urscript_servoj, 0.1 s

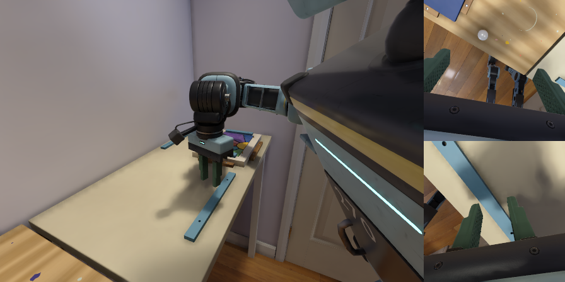R joints 118 59 -80 139 -85 96 30, 351 -224 63, 0 1 -100, 77 -63 -1, 34. L joints 152 36 -95 86 -65 105 -128, 523 207 272, 0 0 -100, 0 -100 0, 110. Torso joints 351. Base. Camera 306 192 336, 9 -92 -37, -100 -9 -1
servoj([2.0565, 1.0282, -1.3943, 2.4302, -1.4892, 1.6683, 0.5206]) # right
rq_move(176) # right
servoj([2.6552, 0.6247, -1.6554, 1.4969, -1.1429, 1.8320, -2.2299]) # left
rq_move(0) # left
set_torso([0.351])
set_base([0.000, 0.000, 0.0000])

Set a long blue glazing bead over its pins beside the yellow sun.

servoj([2.0607, 0.8727, -1.4057, 2.3999, -1.4958, 1.6652, 0.4209]) # right
servoj([2.6547, 0.6252, -1.6554, 1.4988, -1.1427, 1.8310, -2.2285]) # left
set_base([0.000, 0.000, -0.0002])
